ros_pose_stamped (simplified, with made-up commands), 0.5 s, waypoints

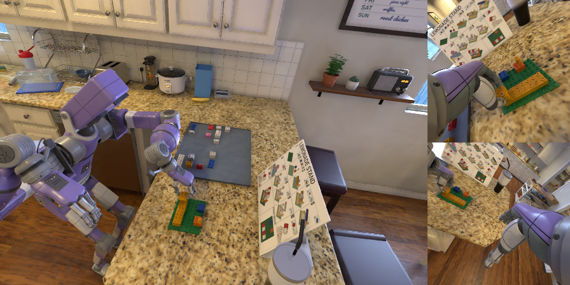R 382 -335 245, 0 0 -100, 100 0 0, 96, tips 15 -12 123, 21 106 124, 4 106 125, -13 107 122. L 573 -39 64, 2 -1 -100, -99 -13 -2, 25, tips 15 -26 124, 24 -66 125, 7 -67 125, -10 -43 56. Base. Camera 811 -610 782, -18 79 -58, 96 27 8
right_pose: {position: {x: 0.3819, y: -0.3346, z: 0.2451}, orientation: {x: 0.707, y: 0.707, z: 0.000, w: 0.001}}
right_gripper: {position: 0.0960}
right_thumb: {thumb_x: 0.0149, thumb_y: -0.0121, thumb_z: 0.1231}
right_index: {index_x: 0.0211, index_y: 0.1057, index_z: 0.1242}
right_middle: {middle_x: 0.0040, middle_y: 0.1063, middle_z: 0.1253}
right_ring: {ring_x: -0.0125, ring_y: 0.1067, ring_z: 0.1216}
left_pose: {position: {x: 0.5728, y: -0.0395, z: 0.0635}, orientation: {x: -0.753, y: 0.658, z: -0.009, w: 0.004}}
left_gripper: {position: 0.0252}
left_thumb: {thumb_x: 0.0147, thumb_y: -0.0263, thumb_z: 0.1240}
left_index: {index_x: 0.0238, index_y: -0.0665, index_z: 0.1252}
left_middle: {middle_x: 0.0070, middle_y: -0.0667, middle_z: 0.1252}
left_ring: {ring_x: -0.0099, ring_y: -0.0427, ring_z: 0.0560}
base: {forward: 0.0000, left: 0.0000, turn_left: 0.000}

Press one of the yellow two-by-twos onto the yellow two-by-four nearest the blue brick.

right_pose: {position: {x: 0.3820, y: -0.3346, z: 0.2453}, orientation: {x: 0.707, y: 0.707, z: 0.000, w: 0.000}}
left_pose: {position: {x: 0.5727, y: -0.0420, z: 0.0577}, orientation: {x: -0.754, y: 0.656, z: -0.009, w: 0.002}}
left_gripper: {position: 0.0106}
left_thumb: {thumb_x: 0.0206, thumb_y: -0.0633, thumb_z: 0.1080}
left_index: {index_x: 0.0208, index_y: -0.0473, index_z: 0.1182}
left_middle: {middle_x: 0.0052, middle_y: -0.0477, middle_z: 0.1162}
left_ring: {ring_x: -0.0098, ring_y: -0.0419, ring_z: 0.0567}
base: {forward: 0.0001, left: -0.0001, turn_left: 0.000}
